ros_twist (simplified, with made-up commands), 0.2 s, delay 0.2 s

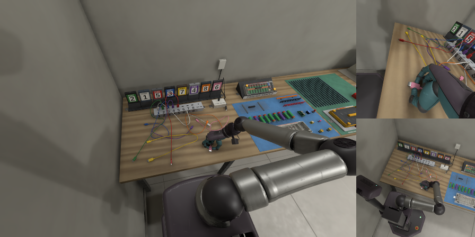R 339 -116 -4, -27 15 -95, 47 88 0, 5, tips 18 32 107, 19 60 108, 7 45 62, -10 43 56, -22 42 51. Base. Camera 14 137 762, 60 -12 -79, -19 -98 0

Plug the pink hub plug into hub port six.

twist: {linear: {x: 0.000, y: 0.000, z: 0.000}, angular: {x: 0.00, y: 0.00, z: 0.00}}
gripper: {position: 0.014}
thumb: {thumb_x: 0.000, thumb_y: 0.003, thumb_z: -0.010}
index: {index_x: 0.000, index_y: 0.000, index_z: 0.000}
middle: {middle_x: 0.000, middle_y: 0.000, middle_z: 0.000}
ring: {ring_x: 0.000, ring_y: 0.000, ring_z: 0.000}
little: {little_x: 0.000, little_y: 0.000, little_z: 0.000}
cmd_vel: {linear: {x: 0.000, y: 0.000}, angular: {z: 0.00}}
